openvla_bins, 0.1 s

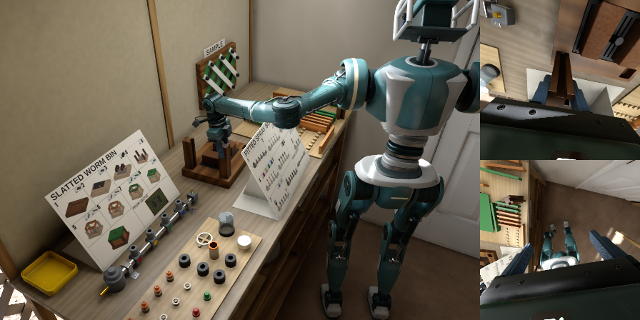R 735 -522 1541, 1 80 59, 100 4 -7, 110. L -61 -31 1436, 17 83 53, 41 -55 73, 36. Base. Camera 1835, -1 -80 -59

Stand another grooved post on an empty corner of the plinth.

128 128 128 128 128 128 255 128 129 129 128 128 128 1 128 128 128
